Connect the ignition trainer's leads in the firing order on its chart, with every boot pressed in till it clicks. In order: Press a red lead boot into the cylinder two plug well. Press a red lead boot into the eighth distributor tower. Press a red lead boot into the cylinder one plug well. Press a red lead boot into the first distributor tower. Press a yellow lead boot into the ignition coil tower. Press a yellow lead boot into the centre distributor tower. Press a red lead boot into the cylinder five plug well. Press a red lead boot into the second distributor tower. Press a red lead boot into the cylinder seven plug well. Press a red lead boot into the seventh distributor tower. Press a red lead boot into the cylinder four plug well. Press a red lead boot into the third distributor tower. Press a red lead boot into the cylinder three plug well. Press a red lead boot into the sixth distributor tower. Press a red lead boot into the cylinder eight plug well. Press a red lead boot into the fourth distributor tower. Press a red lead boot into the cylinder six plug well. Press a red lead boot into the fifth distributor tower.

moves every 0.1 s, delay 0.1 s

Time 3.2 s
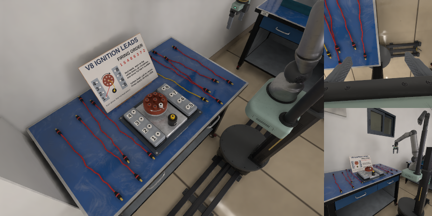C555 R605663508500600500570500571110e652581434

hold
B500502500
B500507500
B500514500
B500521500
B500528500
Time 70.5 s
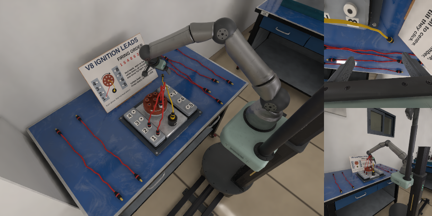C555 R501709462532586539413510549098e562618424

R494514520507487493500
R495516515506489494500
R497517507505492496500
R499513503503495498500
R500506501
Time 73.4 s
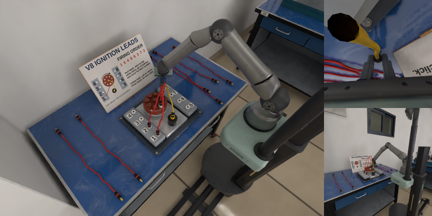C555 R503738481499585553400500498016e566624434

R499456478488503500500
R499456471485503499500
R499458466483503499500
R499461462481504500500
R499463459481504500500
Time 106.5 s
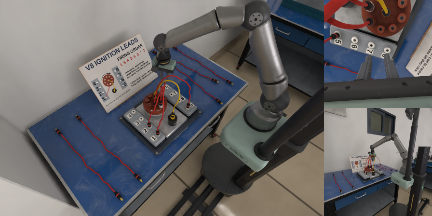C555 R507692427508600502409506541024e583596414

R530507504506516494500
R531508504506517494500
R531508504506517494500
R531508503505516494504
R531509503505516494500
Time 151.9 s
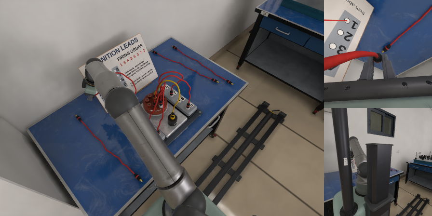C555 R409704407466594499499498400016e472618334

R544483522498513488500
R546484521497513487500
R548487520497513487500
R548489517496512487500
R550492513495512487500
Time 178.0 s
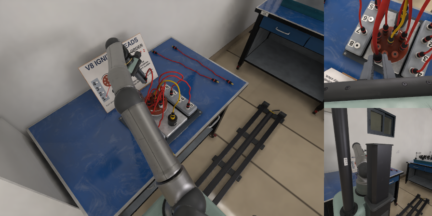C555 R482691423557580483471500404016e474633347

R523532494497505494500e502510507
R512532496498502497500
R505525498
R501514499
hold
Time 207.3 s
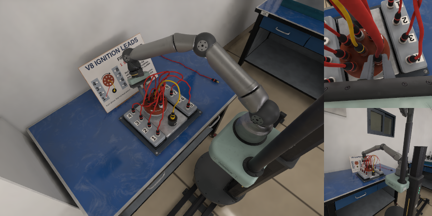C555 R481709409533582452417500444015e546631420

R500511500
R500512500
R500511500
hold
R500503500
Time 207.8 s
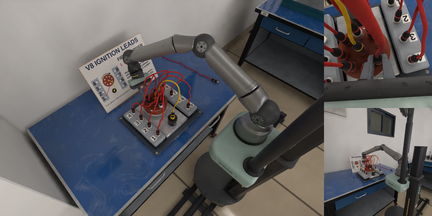C555 R481712409533581452417500444015e545633420

R500499500
hold
R500498500
hold
hold
R500498500500500500515
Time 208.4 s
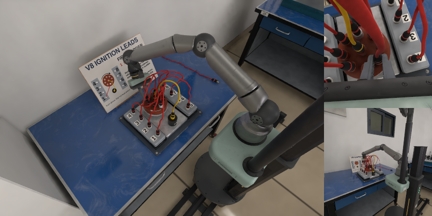C555 R481712409532582453417500444015e545632420

R500498500500500500509
hold
R500501500
R498495504
R494483511500501500500
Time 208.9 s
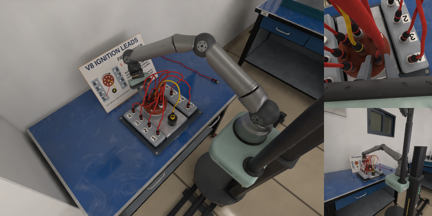C555 R481711409532582453417500444024e546632420

R494475521501504500500
R500474531503509501500
R507478537505513501500
R513484537507515501500
R516490534507516501500
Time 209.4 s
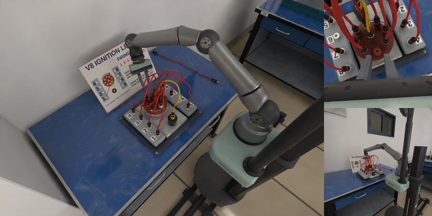C555 R481699424524585453410502457024e549629422

R518492533508517501500
R515495525506513500500
R507498511503506500500
hold
hold
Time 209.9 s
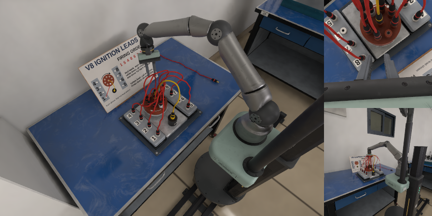C555 R488696436514590458403504477024e560620424

hold
R508499511503507500500
R517497522507515500500
R522495525508517499500
R521497521508516499500
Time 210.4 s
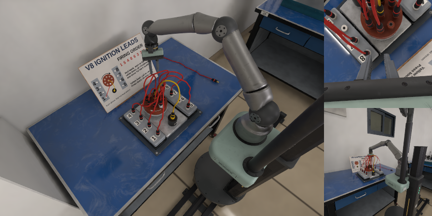C555 R493695442508592462400505492024e564616424

R521499519509516499500
R522498517509516498500
R522499514509516498500
R522501512509516498500
R523501510509516497500
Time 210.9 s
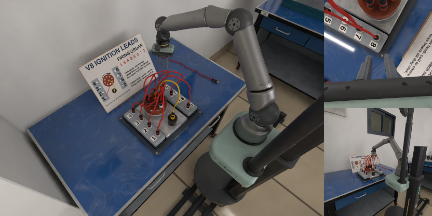C555 R505694451501597477403507524024e574606420

R523501508509516496500
R523502506509516496500
R524502505509515496500
R524503505509515495500
R524504503509516494500
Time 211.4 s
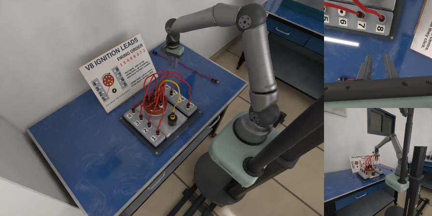C555 R518695455504600493415507553024e579597411

R524504503508516494500
R524504503508515494500
R524505503507515493500
R524506502507515492503
R524507503507515492500
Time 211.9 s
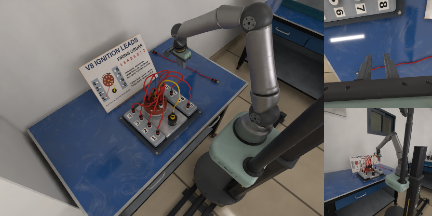C555 R531698457515599505436506576025e580592404

R524507503506516492505
R524507503506516492500
R524507503505515491504
R524508504505515490500
R524509505504516490505
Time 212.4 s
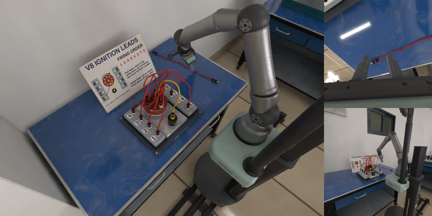C555 R544702459533594509462505592036e577593402

R524509506503516491500
R524509506503515491504
R523509506503515490500
R523510506502516490505
R524511507501516490500
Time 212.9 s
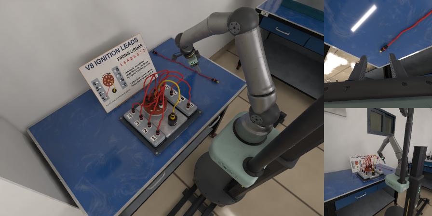C555 R557707462551586502492503600050e572597406

R524511508500515490504
R524511508500515490500
R524512508500516490500
R523513508499516490500
R523513509498516490500
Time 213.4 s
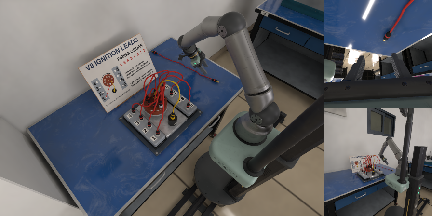C555 R570713466564575484522502597054e566607416

R524514509498516491500
R523516509497515491500
R522518509497514491500
R519520508497513493500
R515519506497510495500
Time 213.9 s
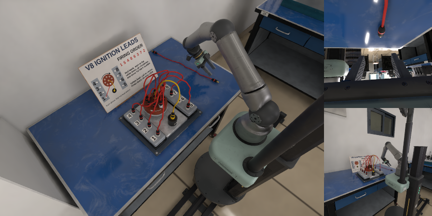C555 R583722471568562461549500587054e564622430

R509517504498506497500
R504511502499503498500
hold
hold
hold
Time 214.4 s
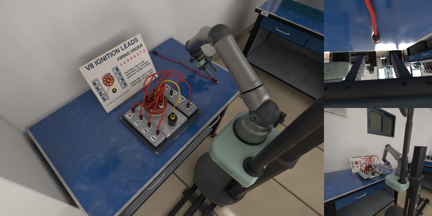C555 R586728472567557454557500582054e565632436

R506508496501500500472
R511517493
R511522493
R507523495
R503519497
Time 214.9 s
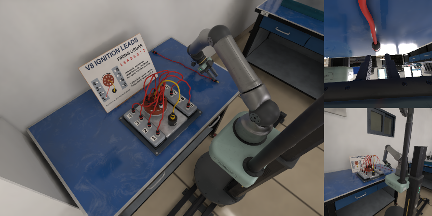C555 R590735470567558454557499582026e565634437

R501513499
R500507500
hold
hold
R500499500500500500474
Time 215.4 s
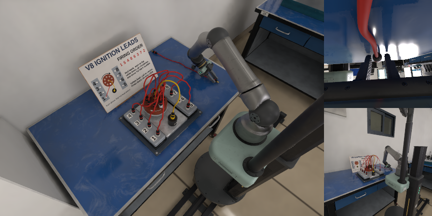C555 R591740469567558454557499582026e564638439

hold
R500500500
hold
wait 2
R502487497500499502500
R505474493502497504500
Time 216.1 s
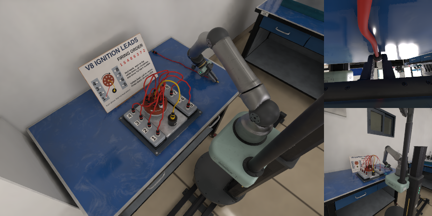C555 R591740469567558454557499582015e564638439

R510467486504494507500
R514466479505491509500
R516468475505490511500
R516471473505489513500
R514475473505489513500
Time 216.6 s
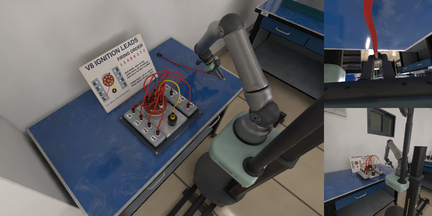C555 R596724461563570467546501589015e572612425

R513477473505489513500
R511478473504489514500
R509479473503489514500
R506481473502489514500
R502482474502490514500
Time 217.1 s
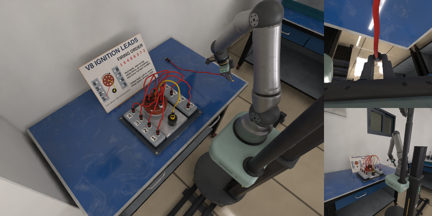C555 R603711446547587486525502597015e589588401

R496484475502490515500
R489486477501490515500
R481490481501490515500
R475493485500490515500
R468497489500490515500
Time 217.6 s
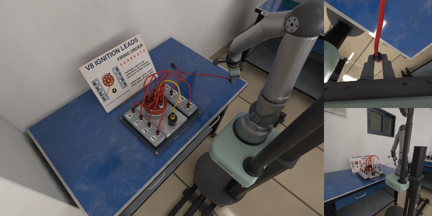C555 R599704433523597497505502600015e604579377

R462499492499490515500
R458502495499490515500
R455503496499490516500
R454504496498489516500
R453504495497489515500
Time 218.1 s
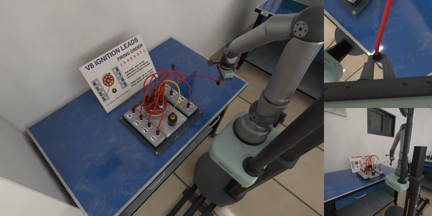C555 R578703428496600498485502599015e605579373

R453504494496489515500
R453504492496489515500
R454504490496489515500
R454504489495489514500
R455506488494489514500
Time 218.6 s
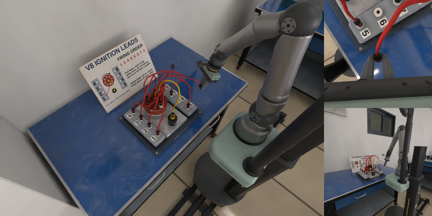C555 R553706424471595488464501593015e599580381

R456509487494489514500
R459514488494490513500
R464518489494491511500
R476520492496494507500
R488519496498497504500
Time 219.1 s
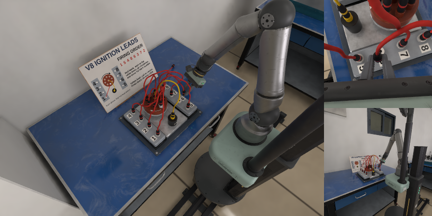C555 R531712418454584471446500584015e590587398

R496512498
hold
hold
hold
hold
